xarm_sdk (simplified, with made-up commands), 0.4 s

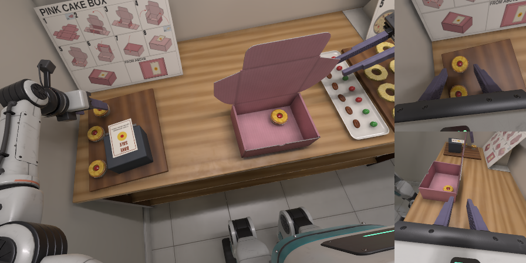R 536 -202 162, 1 82 -57, 100 -1 0, 35. L 605 582 86, 43 0 -90, 0 -100 0, 72. Base. Camera 209 248 627, 41 0 -91, -17 -98 -8
right.set_servo_cartesian([535.9, -202.4, 161.8, 179.6, -55.1, 89.7])
right.set_gripper_position(235)
left.set_servo_cartesian([605.4, 581.8, 86.0, 179.8, -25.7, -0.1])
left.set_gripper_position(479)
base.move(0.0, 0.0, 0.0)

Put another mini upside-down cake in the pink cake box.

right.set_servo_cartesian([535.5, -202.7, 162.1, 179.5, -55.1, 89.8])
left.set_servo_cartesian([627.0, 581.0, 41.4, 179.8, -25.9, -0.1])
